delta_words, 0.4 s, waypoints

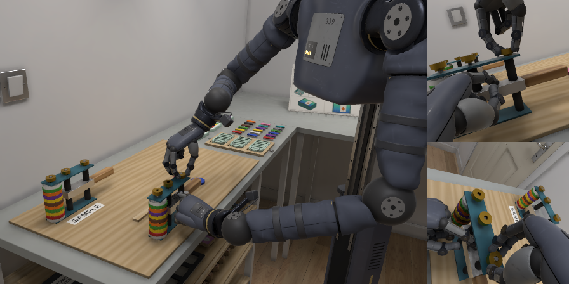R -69 432 911, 0 100 -1, -91 0 -40, 15, tips 14 32 124, 24 61 125, 5 63 125, -10 40 63, -21 40 56. L -45 531 851, -24 72 65, 77 55 -33, 0, tips 33 -78 94, 29 -109 121, 6 -40 64, -10 -37 59, -22 -38 54. Camera 1423, 1 35 94, 100 -4 0

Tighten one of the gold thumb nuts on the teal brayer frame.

R left 2 down 1 cw 12 close 15t506534484i497483493m500482492r500500496l500500498 L right 3 down 14 near 2 tipnear 2 tipright 2t500500500i493529504m500500500r500500500l501501500
